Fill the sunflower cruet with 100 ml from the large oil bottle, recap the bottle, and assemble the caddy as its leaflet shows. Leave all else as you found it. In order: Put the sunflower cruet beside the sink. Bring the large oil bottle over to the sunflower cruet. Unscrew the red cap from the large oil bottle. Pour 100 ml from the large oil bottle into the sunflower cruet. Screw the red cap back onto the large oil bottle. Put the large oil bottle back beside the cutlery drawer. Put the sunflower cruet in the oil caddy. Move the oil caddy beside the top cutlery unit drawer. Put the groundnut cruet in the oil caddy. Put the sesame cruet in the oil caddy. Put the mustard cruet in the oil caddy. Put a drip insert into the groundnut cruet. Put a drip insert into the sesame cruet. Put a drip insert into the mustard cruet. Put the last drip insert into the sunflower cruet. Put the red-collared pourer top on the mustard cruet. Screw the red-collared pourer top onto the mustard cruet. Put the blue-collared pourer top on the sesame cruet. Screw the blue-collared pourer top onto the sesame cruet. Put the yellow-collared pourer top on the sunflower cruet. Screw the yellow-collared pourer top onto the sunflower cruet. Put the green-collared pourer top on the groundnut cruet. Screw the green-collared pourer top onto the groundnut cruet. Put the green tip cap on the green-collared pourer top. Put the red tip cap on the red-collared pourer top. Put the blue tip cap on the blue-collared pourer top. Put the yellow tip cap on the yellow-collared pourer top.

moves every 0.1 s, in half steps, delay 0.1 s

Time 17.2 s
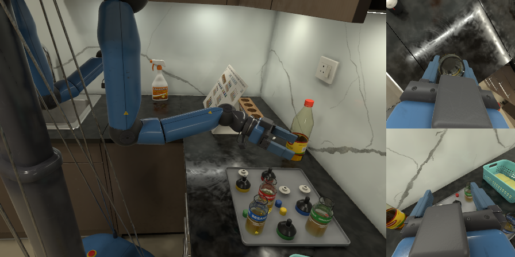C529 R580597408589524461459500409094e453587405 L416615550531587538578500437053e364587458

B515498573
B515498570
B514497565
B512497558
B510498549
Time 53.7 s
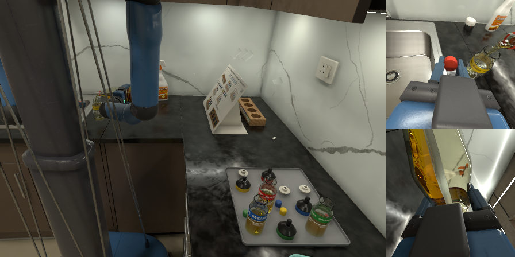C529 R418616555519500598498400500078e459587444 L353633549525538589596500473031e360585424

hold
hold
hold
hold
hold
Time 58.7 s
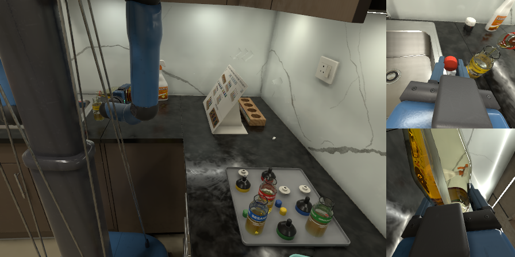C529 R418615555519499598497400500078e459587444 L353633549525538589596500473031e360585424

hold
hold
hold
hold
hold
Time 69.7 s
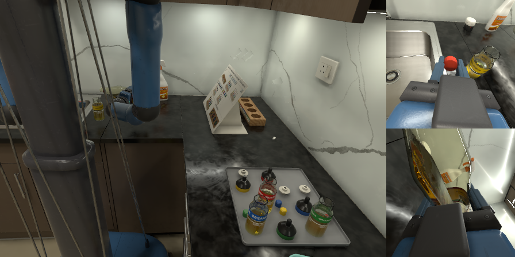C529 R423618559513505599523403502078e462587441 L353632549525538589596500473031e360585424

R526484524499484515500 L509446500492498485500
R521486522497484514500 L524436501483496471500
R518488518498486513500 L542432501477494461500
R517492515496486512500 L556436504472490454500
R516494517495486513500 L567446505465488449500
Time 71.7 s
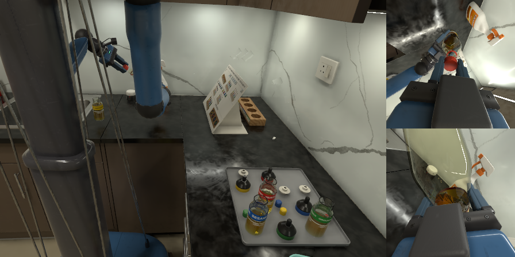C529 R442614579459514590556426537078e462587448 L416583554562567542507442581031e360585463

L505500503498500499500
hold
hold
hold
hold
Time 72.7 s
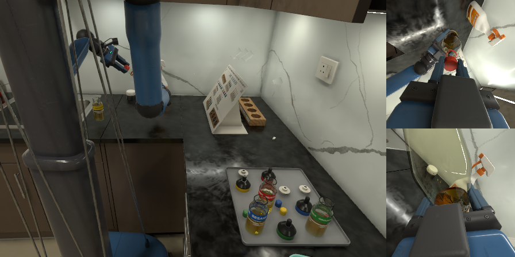C529 R442615579459514590556426537078e462587449 L417583554562567541506443582031e361584464

hold
hold
hold
hold
hold
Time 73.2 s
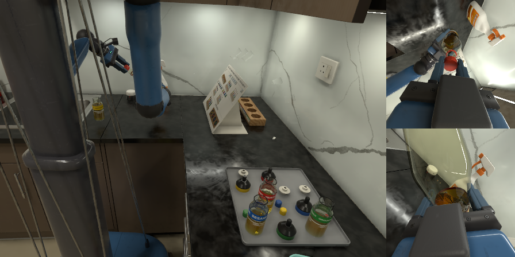C529 R442615579459514590556426537078e462587449 L417583554562567541506443582031e361584464

L505506507
L510512512498498499500
L514516512
L515516510
L513514509498500499500
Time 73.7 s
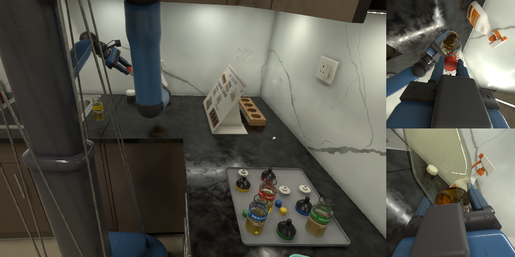C529 R442615579459514590556426537078e462587449 L420587557562567541506444583031e362584465

L509510504504506502500
L505506503530532520500
L503504499557560538500
L503502499570572544500
L502502501571576547500
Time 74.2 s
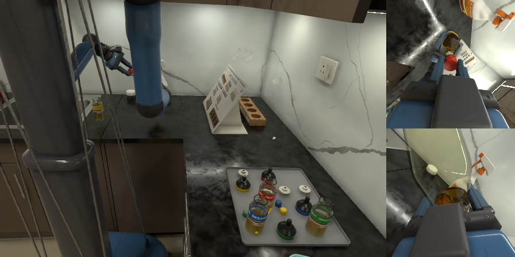C529 R443615579459514590555425537078e463587449 L422588558562567541540428557031e362584466

L502502501571576547500
L502504501571576547500
L502504501572576548500
L502502501573576546500
L501502498571576545500
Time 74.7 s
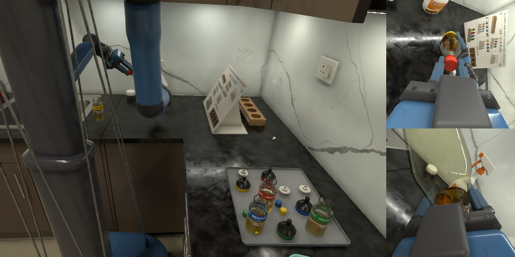C529 R443615579459514590555425537078e463587449 L422588558562567540578450463031e362584466

L500502500572576548500
L500502500572576548500
L502502501571574545500
L502502501573574546500
L502502501573576546500
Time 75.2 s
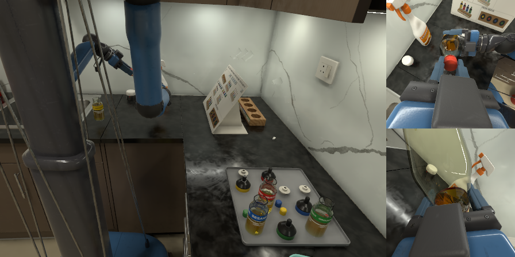C529 R443615579459514590555425537078e462587449 L422588558562567540524533409031e362584466

L502500501573576546500
L502500501568570543500
L500500500543544526500
hold
hold
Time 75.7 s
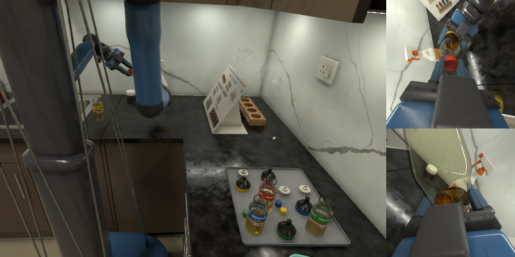C529 R443615579459514590555425537078e462587449 L422588558562567540468569434031e362584466

hold
hold
hold
hold
hold
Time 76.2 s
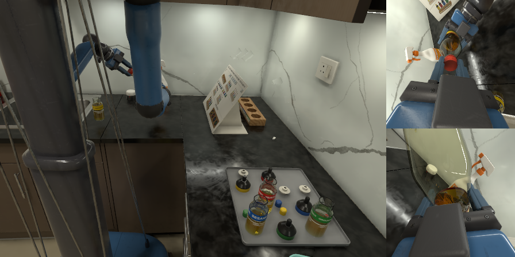C529 R443615579459514590555425537078e462587449 L422588558562567540468569435031e362584466

hold
L501500498502500501513
L501500498497494496500
L501500498471468478500
L500500500443440462500
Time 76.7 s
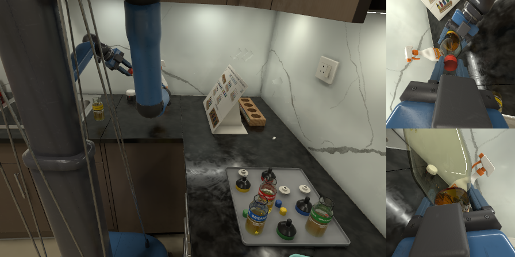C529 R443615579459514590555425537078e462587449 L422588558562567541474567430031e362584466

L500500500433426455500
L501498498431424454500
L501498498431424454500
L501498498429424453500
L499500497429426453500
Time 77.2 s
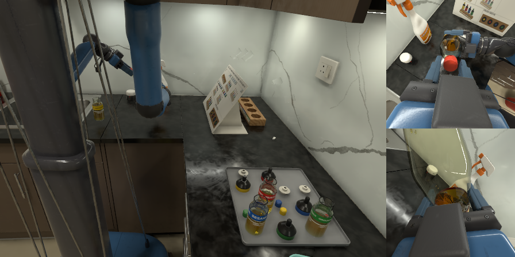C529 R442615579459514590556426537078e462587449 L422588558562567541552505415044e362584466

L498500499431426454500
L500498500431424454500
L501498498429424453500
L501498498429424453500
L498500499431424454500
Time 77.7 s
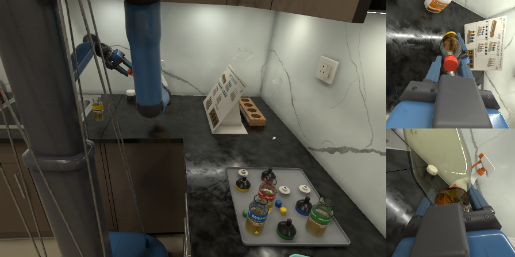C529 R442615579459514590556426537078e462587449 L422588558562567541576436489044e362584466

L498500499431426454500
L499498497435430456483
L501498498460456473500
hold
hold
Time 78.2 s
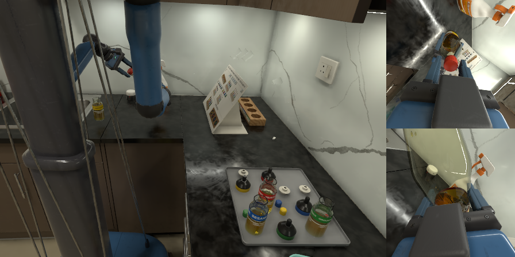C529 R442615579459514590556426537078e462587449 L422589558562567541538429559040e362584466

hold
hold
L498500499504504502500
L500500500526528515495
L500500500551554532500
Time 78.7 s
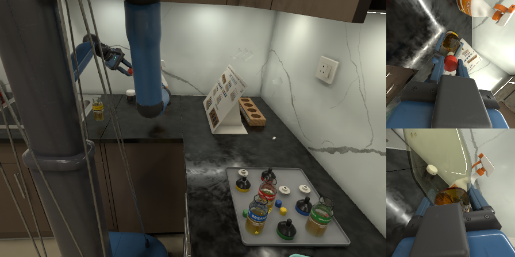C529 R442615579459514590555425537078e462587449 L422589558562567541542427554031e362584466

L501500498561564540500
L501500498562566540500
L500500500562566540500
L500500500560566541500
R498498499499498502500 L500500500562566542500
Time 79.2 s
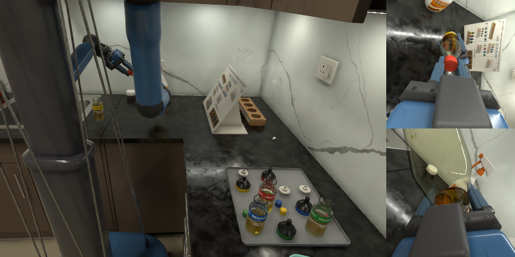C529 R443615579459514590555425537078e462587449 L422589558562567541578443474031e362584465

L501500498562566540500
R501496498 L500500500562566540500
L500500500562566540500
L500500500562566540500
L500500500557562538500
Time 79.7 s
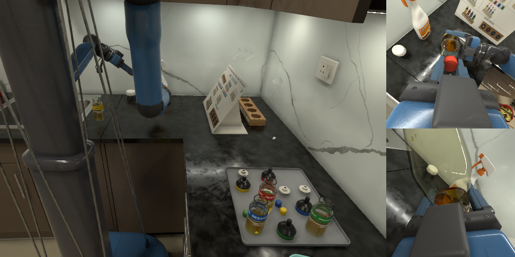C529 R442615579458514590555425537078e463587449 L422589558562567541549507413031e362584466

L500500500536538522500
hold
L499500497504500502500
hold
L500500500
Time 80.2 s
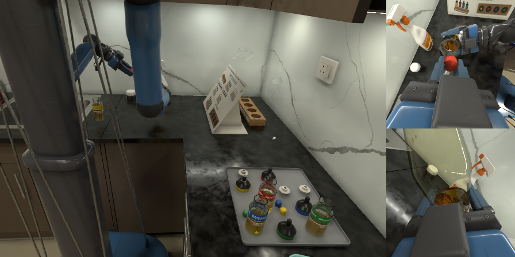C529 R442615579458514590555425537078e463587449 L422589558562567541526532409031e362584466

hold
hold
hold
hold
R499496497499500502505
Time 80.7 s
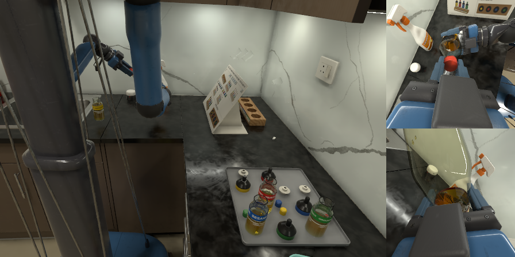C529 R442615579458514590555425537078e463587449 L422589558562567541525532409031e362584466

hold
hold
hold
hold
hold
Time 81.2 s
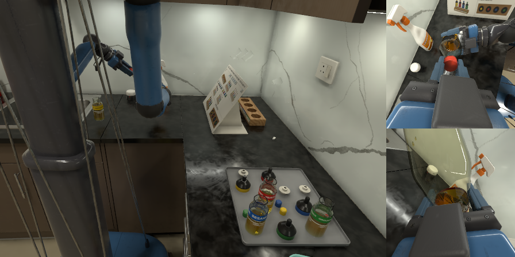C529 R442615579458514590555425537078e463587449 L422589558562567541525532409031e362584466

hold
hold
hold
hold
hold
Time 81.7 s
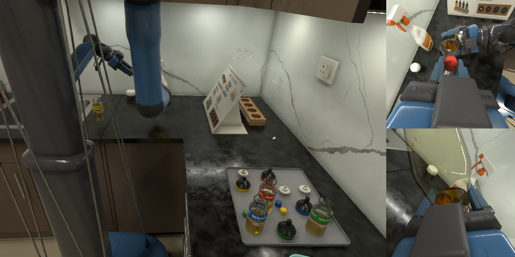C529 R442615579458514590555425537078e463587449 L422589558562567541525532409031e362584466

L500500500522522513500
L500502500542546528500
R501498498 L500502500546548530500
L500500500542542528500
L501500498538538523500
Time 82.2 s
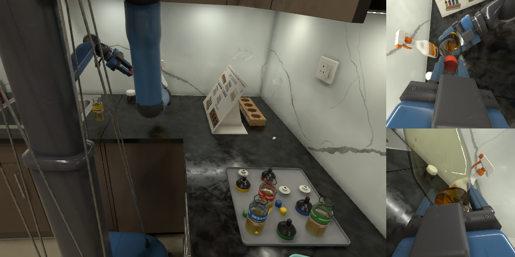C529 R443614579459513590556425536078e462587449 L422589558562567540487560421031e362584466

L498500499532532521500
L498502499521520513500
hold
hold
hold
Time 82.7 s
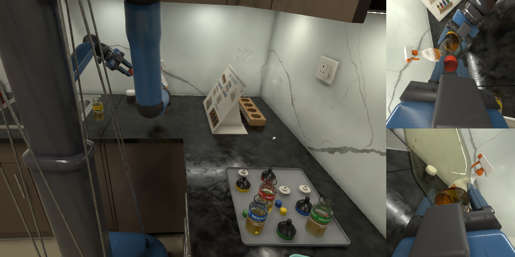C529 R443614579459513591556425535078e462587448 L422589558563567540471568433031e362584466

hold
hold
hold
L500500500523522516500
L500500500538540526500
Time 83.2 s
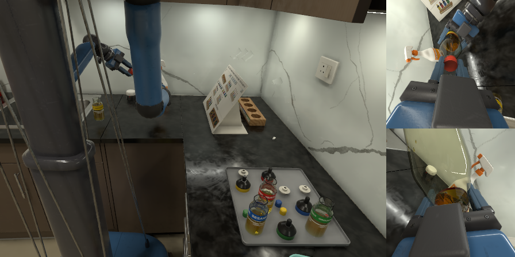C529 R443614579459513591556425535078e462587449 L422589558563567540469569435031e362584466

L501500498529530519500
R496500498496496498500 L502500496513514509500
hold
hold
hold
